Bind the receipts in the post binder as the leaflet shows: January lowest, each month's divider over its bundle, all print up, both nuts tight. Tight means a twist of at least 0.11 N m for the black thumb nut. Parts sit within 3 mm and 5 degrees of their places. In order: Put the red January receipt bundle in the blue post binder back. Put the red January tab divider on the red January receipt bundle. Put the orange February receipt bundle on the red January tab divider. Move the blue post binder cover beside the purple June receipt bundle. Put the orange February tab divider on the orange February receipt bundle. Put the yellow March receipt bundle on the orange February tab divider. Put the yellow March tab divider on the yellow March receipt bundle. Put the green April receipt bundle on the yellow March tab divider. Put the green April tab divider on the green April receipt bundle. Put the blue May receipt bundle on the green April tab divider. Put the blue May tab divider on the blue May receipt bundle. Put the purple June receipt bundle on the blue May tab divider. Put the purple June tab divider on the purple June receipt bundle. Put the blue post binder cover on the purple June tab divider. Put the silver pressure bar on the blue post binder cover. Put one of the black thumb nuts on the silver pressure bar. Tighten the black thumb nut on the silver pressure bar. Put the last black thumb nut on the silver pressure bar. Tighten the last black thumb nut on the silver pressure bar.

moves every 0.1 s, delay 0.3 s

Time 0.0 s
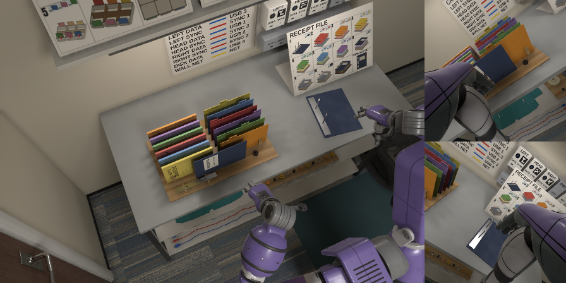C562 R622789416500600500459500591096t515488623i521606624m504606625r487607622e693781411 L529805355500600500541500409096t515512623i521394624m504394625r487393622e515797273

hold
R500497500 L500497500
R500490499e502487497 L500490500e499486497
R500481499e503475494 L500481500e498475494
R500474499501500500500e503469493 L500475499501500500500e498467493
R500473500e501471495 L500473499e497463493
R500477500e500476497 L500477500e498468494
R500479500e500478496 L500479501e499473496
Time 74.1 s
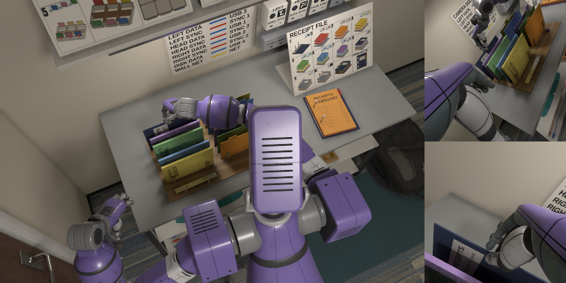C562 R443816444480598491454499589003t516538624i524557626m505556625r490543556e538767409 L419786335500600500479500402096t515512623i521394624m504394625r487393622e426800277

R519498449500501498500m501501500r500499504
R518498451501501498500r500499504
R514497458502501497500
R509496470502501496500
R504497483
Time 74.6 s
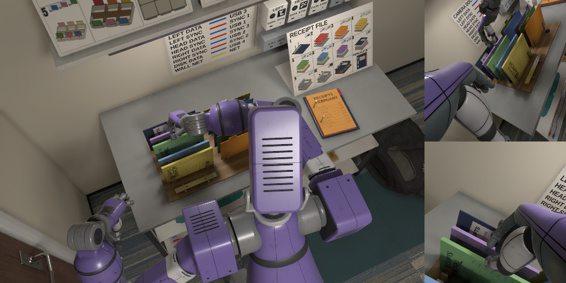C562 R452810423481598493455498589013t515533624i524561626m506561625r490541564e548762414 L419786335500600500479500402096t515512623i521394624m504394625r487393622e426800277

hold
hold
hold
B500499500
B501495500
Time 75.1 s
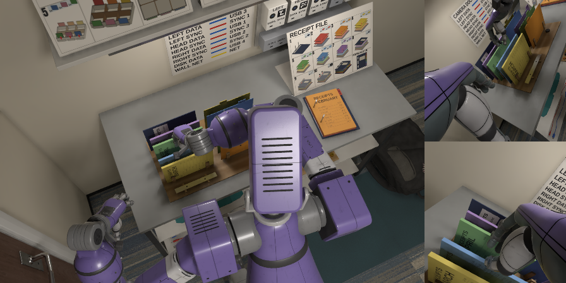C562 R457809410484599496456497590013t515533624i524561626m506561625r490541566e548759414 L419786335500600500479500402096t515512623i521394624m504394625r487393622e426800277

B501490500
B502485500
B503481499
B503477499
B503473499
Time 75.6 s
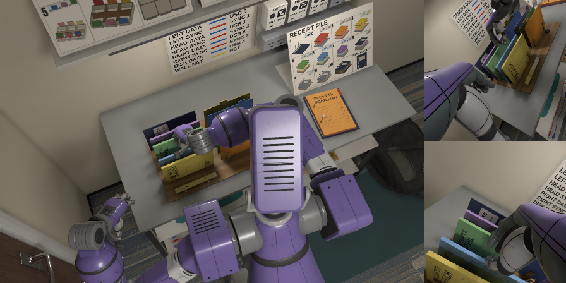C562 R458809411485599496456497590013t515533624i524561626m506561625r490541566e550759415 L421786336500600500479500402096t515512623i521394624m504394625r487393622e428800278

B504469499
B505466499
B505464499
B505463499
B505462499
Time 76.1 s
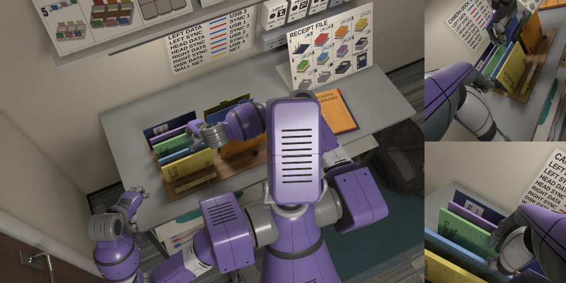C562 R471809416485599496456497590013t515533624i524561626m506561625r490541566e562759420 L433786342500600500479500402096t515512623i521394624m504394625r487393622e439800283

B505462499
B505464499
B504465500
B504467500
B504470499
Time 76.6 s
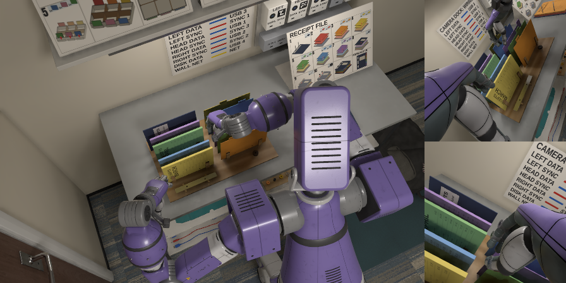C562 R490809426485599496456497590013t515533624i524561626m506561625r490541566e580759429 L451786351500600500478500402096t515512623i521394624m504394625r487393622e458800293

B504473499
B503476499
B503481500
B502486500
B501491500
